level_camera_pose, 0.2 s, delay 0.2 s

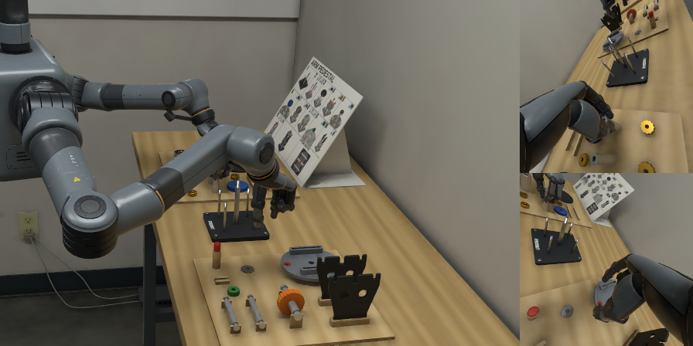R 67 729 1482, -1 100 0, 60 1 80, 32, tips 17 13 123, 26 79 125, 6 44 75, -13 40 67. L -67 798 1873, 1 100 0, -80 1 59, 5, tips 17 -34 123, 24 -55 124, 6 -58 125, -13 -40 62. Base. Camera 1723, 2 39 92, 100 -6 0
R517682621499600500560501580032t500500500i500500500m500500500r500500500 L483699718501600500420501559005t500500500i500500500m500500500r500500500 B500500500

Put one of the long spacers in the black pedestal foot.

L483691718501600500420501560000t500490497i500501499m500507497r500499496
